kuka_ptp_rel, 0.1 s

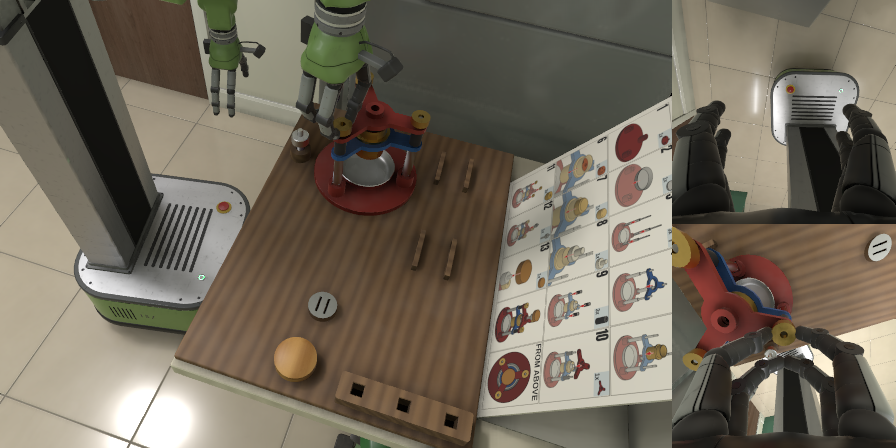R joints 8 -17 82 45 125 141 -124, 494 -256 1033, 0 0 -100, -48 -88 0, 21, tips 18 -18 146, 18 19 146, -18 5 142, -18 -6 142. L joints -16 -34 10 89 158 77 -96, 209 161 696, 0 0 -100, 0 -100 0, 126, tips 18 74 147, 18 -74 147, -18 -74 147, -18 74 147. Torso joints 830. Base. Camera 536 -793 1526, -2 58 -81, 99 12 6

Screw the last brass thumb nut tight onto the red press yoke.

R: PTP_REL {A1 -0.34, A2 2.09, A3 -2.78, A4 1.38, A5 -1.41, A6 2.07, A7 11.40}
R: GRIP(6.4)
R: SET_thumb({thumb_x -0.1, thumb_y -1.1, thumb_z 1.1})
R: SET_index({index_x 0.0, index_y 3.0, index_z 1.0})
R: SET_middle({middle_x 0.0, middle_y 2.1, middle_z 1.5})
R: SET_ring({ring_x 0.0, ring_y -2.2, ring_z 1.5})
